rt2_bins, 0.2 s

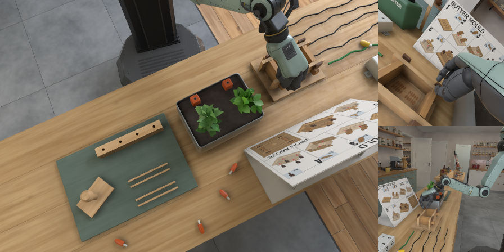R 603 366 94, 7 5 -100, 94 34 8, 11, tips 21 45 146, 28 76 149, 4 73 148, -13 48 80. Camera 916 -11 904, -28 4 -96, 26 96 -4

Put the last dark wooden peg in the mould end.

0 128 128 128 128 128 128 210 127 122 130 130 130 129 130 131 130 128 128 128
